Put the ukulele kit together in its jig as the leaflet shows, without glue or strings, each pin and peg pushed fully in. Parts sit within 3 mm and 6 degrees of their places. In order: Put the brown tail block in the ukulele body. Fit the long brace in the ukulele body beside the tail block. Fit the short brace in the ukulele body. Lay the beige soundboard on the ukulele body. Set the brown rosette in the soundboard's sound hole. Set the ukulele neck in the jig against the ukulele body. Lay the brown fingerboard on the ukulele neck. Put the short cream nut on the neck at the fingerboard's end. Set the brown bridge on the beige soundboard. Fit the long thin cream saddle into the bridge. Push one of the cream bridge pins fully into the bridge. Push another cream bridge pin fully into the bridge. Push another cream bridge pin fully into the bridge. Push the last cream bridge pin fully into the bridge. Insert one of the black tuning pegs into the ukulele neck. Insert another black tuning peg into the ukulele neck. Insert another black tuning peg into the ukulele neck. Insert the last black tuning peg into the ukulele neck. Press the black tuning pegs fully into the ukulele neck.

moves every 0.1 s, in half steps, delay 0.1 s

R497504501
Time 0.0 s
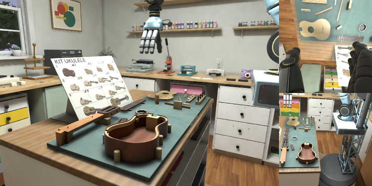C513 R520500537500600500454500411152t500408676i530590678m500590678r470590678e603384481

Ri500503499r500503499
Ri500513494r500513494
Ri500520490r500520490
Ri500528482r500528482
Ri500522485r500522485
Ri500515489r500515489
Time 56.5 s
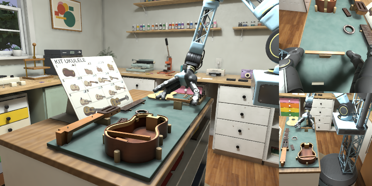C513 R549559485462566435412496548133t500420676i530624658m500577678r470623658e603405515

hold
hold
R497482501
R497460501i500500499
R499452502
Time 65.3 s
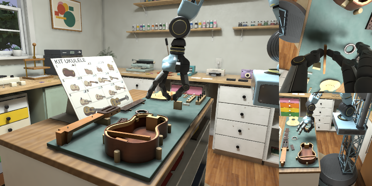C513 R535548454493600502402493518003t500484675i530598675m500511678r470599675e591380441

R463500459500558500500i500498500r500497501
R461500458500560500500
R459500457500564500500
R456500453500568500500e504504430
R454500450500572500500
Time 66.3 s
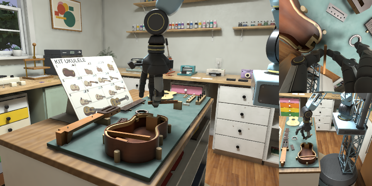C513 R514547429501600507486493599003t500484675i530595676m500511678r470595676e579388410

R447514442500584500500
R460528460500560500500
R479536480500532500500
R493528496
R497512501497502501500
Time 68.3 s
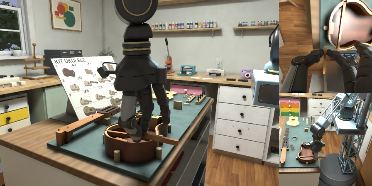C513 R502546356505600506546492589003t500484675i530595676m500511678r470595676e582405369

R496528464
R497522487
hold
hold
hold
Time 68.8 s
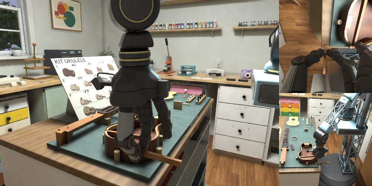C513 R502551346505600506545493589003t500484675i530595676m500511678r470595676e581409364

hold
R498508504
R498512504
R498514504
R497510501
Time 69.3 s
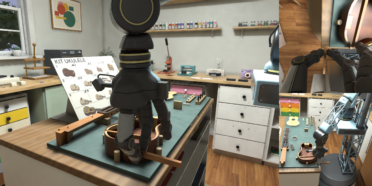C513 R502552347505600505545493589003t500484675i530595676m500511678r470595676e581409364

R497508501
R497506501
R497506501
hold
R498504499
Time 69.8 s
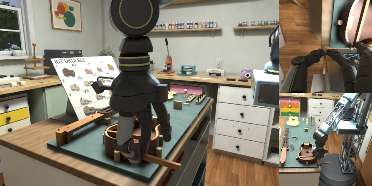C513 R502553347505600506545493589003t500484675i530595675m500511678r470595676e580410364

R496504498
R498506499
R497506501
R499506502
R498508504
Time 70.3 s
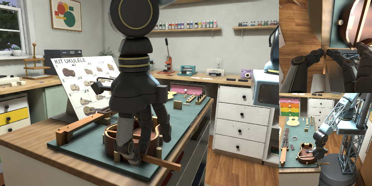C513 R501553346505600506545492589003t500484675i530596675m500511678r470595676e580411363

hold
R497502501500500500500
hold
R497502501497500501500
hold
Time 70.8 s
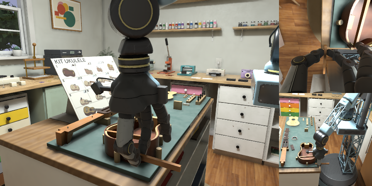C513 R501553346505600507545491589003t500484675i530596675m500511678r470595676e580411363

hold
hold
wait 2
R497504501
R496504500
hold
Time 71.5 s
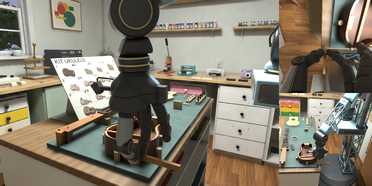C513 R501553346505600506545492589003t500484675i530596675m500511678r470595676e580411363

R496504500
R496504500
R494504499
hold
R496506500
hold
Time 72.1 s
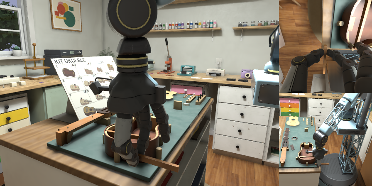C513 R500553346505600506546492589003t500484675i530596675m500511678r470595676e580411363

R499506502
hold
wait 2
R500498504
R502492510
R504492518
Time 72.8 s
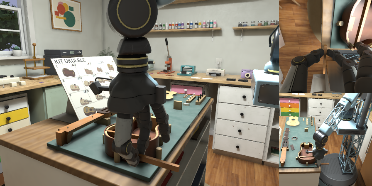C513 R501553346505600507545492589003t500484675i530596675m500511678r470595676e580411363

R504498522497500501500
R506508523
R503516520
R501520512
R499524506
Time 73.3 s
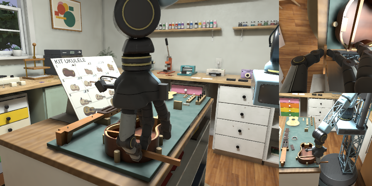C513 R502554351504600505545493589003t500484675i530595676m500511678r470595676e580409366

R497520501
R496512498
R496506496
R496504496
R496504496
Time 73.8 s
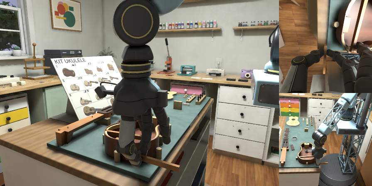C513 R502557351505600505545493589003t500484675i530595676m500511678r470595676e579410365

R495502497
R495502497
hold
hold
R497502501
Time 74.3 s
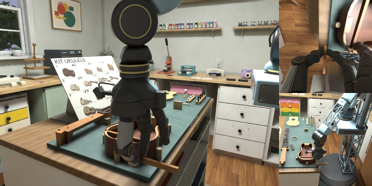C513 R501557350505600505545493589003t500484675i530596675m500511678r470595676e578411364

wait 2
R501466507
R503436520
R506436564
R504468607
R502492629499502497500
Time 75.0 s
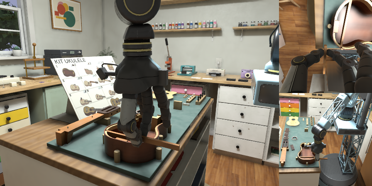C513 R502546358504600505545493589003t500484675i530595676m500511678r470595676e582404369

R505498632
R505502632
R502504633501500498500
R504506634
R504508630
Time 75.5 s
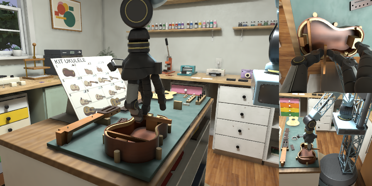C513 R503546391505600504546494589003t500484675i530595676m500511678r470595676e578397385

R505514619501502498500
R504520603
R501530568
R501536534
R499528511
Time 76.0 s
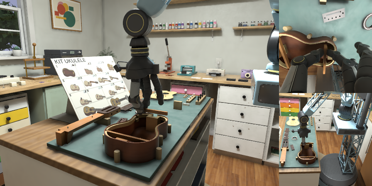C513 R504550416506600504547494588003t500484675i530595676m500511678r470595676e572396397

hold
hold
hold
hold
R497506501501500498500
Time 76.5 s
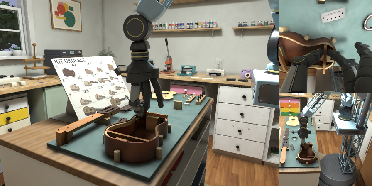C513 R504552417506600505547493588003t500484675i530595676m500511678r470595676e570397397

R497510501504498497500e519496480
R497512501e516496481
R497510501501500498500e516492490
R496506504e518488496
R494506504499500502500e522488496
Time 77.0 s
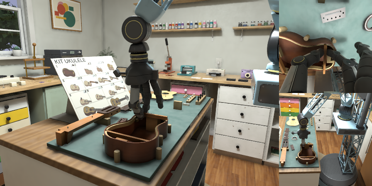C513 R504554417508600506546491588003t500484675i530595676m500511678r470595676e569399395

R495504502501500503500
R497504501503500504500
hold
R499506497501500503500
hold
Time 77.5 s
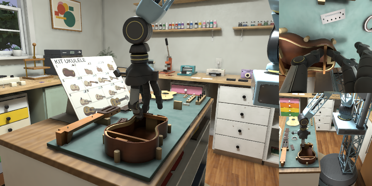C513 R503554417506600507546491588003t500484675i530595676m500511678r470595676e569399394

R496504498
R497504501
hold
R500504504
R500504504
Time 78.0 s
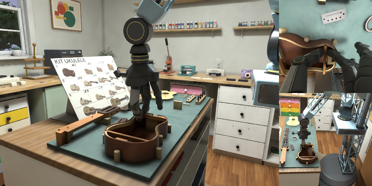C513 R504555416505600507546492588003t500484675i530595676m500511678r470595676e569399393

hold
R498506499
R496506498
hold
R497506501
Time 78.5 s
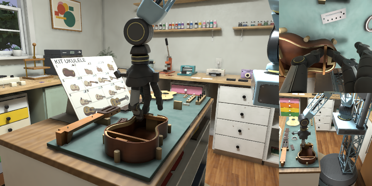C513 R504555416505600507546492588003t500484675i530595676m500511678r470595676e569400393

hold
hold
R497504501
hold
hold
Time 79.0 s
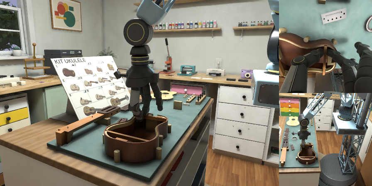C513 R504556416505600507546492588003t500484675i530595676m500511678r470595676e569400393

hold
R496502503498498499500
hold
R497504501500498500500
R500504500502498501500
R499504502502498501500
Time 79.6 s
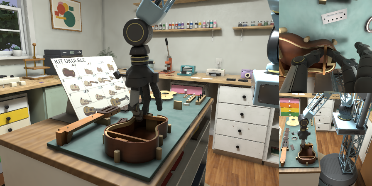C513 R503556416505600507545492589003t500485675i530595676m500511678r470595676e568400394

R499504502501498503500
R499504502501498503500
hold
R497502501501500503500
hold
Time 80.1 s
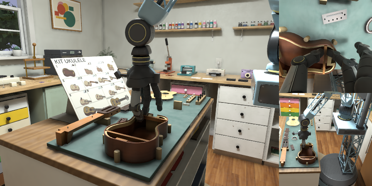C513 R504556416503600508544492589003t500484675i530595676m500511678r470595676e569399393

R499504502501502503500
R499504502503502504500
hold
hold
R497504501
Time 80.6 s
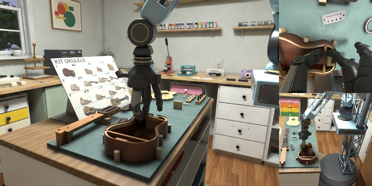C513 R504556417500600509545492589003t500484675i530595676m500511678r470595676e570399393

hold
hold
hold
Rt500504499m500495498
Rt500501500m500499500
Rt500499500m500501500
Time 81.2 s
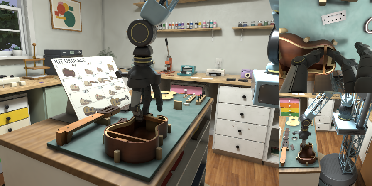C513 R504556416501600509545492589003t500484675i530595676m500511678r470595676e570399392

hold
Rt500499499m500501499
Rt500498500i500502499m500501500r500502499
Rt500496500m500503500
Rt500497500
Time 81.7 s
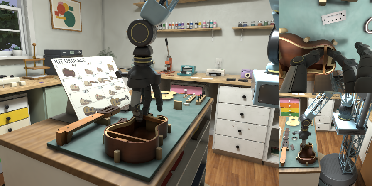C513 R504556416501600509545492589008t500482675i530596675m500513678r470595676e570399392

Ri500510495m500504500r500510495
Rt500500501i500513493r500515492
Rt500501500i500513493
Ri500509495m500503500r500509495
R499504502
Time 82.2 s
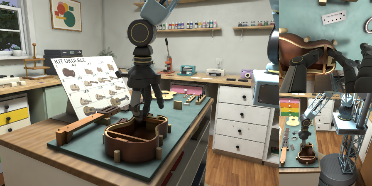C513 R504556416501600509545492589012t500480676i530609668m500516678r470609668e570399392

hold
Rm500503501
R497492501
R497472501
R497456501i500502499r500502498
R498454504i500507495m500499500r500507495
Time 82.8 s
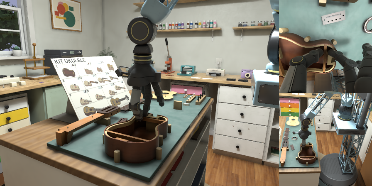C513 R504553416501600509545492589014t500481675i530613666m500519678r470612667e572398393

R498468504i500509493r500509493
R497488501i500508493r500509493
R497500501i500506495r500505495
Ri500504497r500505496
hold
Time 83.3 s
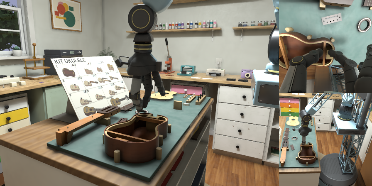C513 R504546416500600509545492589014t500481675i530622659m500518678r470621660e577394394

Rt500496502m500503501r500505496
Rt500480507m500521506
Rt500452507i500501499m500546506r500502498
Rt500439501m500563500
Rt500446495m500554494
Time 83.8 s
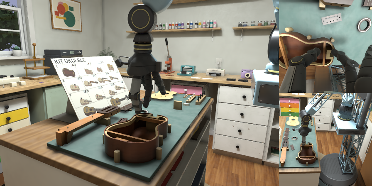C513 R504546416501600509545492589048t500465682i530624658m500536684r470625657e577394394

Rt500465493
Rt500482495
Rt500489496
hold
R504504522t500500499m500497500
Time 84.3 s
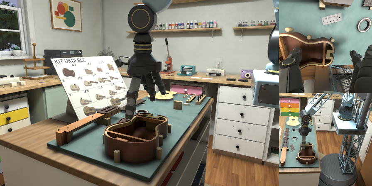C513 R504546416501600509545492589152t500411677i530623658m500590678r470625657e577394394

R515506559t500505500m500493500
R525510596t500509500m500490500
R530512618498500499500t500511500m500490500
R535512625498500499500t500510499m500490499
R535512630t500508500m500489500
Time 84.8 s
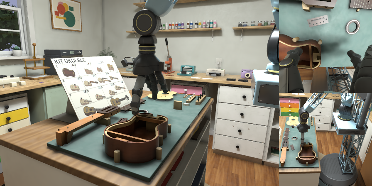C513 R508547433501600508545492589139t500417676i530623658m500579678r470625657e575392403

R537512631t500507500m500489500
R535512630498500499500t500506500m500489500
R536512628t500507500m500489500
R537512631t500507499m500489500
R538512629t500508499m500488500
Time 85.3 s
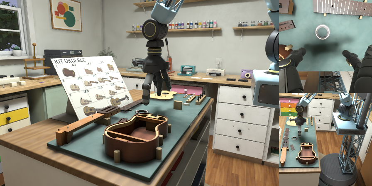C513 R518550466501600506545494589112t500428677i530623658m500563678r470625657e570390422

R535512630500502500500t500508499m500488500
R535512630t500509500m500488497
R537512631t500509500m500488492
R538512629501500498500t500510500m500489487
R536512628498500499500t500510500m500490485
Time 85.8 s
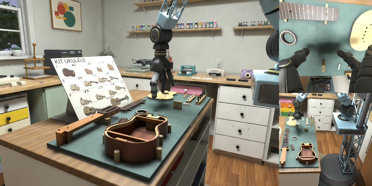C513 R527552499501600506545495589082t500439676i530623658m500545675r470625657e567392443

R535512630t500509500m500496493
R537512631t500510496m500497494
R537512631t500511491
R538512629t500511486
R537512631500500500500t500510487
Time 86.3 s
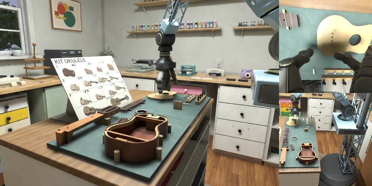C513 R536554532501600504545496589057t500454673i530623658m500534661r470625657e565398465

R536514628t500506498i500500499m500497499r500498502
R534520623500502500500t500497502i500501498m500501500r500500499
R530528609t500499498m500501500r500500499e508526564
R522538581500500500500t500501497m500500501r500501499e506524550
R510546543t500502499i500503497m500496499r500498502e507516535
